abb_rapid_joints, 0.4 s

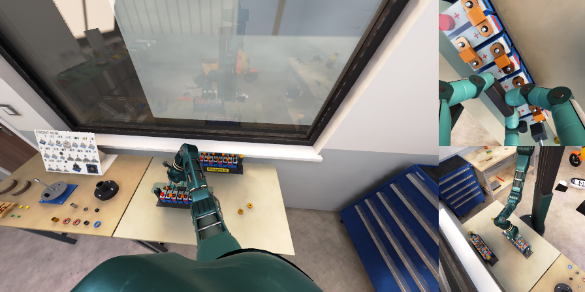R joints -53 37 68 42 -107 96, 311 430 1022, -1 -1 -100, 87 -50 0, 29, tips 0 -33 152, 0 0 140, -31 18 152. Torso joints 834. Base. Head 34 46. Camera 97 46 1730, 57 39 -72, 56 -83 0
MoveAbsJ [-53.5,37.0,68.4,42.0,-106.7,95.7], vmax, fine, tool0;
g_MoveTo 29.4;
Set_thumb [0.0,-33.3,151.9];
Set_index [0.4,0.2,139.7];
Set_middle [-30.7,17.7,152.2];
Set_torso [834.1];
Set_base [0.0,0.0,0.0];
Set_head [34.3,45.9];

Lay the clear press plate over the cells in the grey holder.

MoveAbsJ [-53.5,36.7,67.9,41.8,-106.1,95.1], vmax, fine, tool0;
g_MoveTo 14.7;
Set_thumb [0.0,-4.3,139.9];
Set_index [0.5,-0.3,139.6];
Set_middle [8.3,-0.3,130.3];
Set_base [0.2,0.0,0.0];
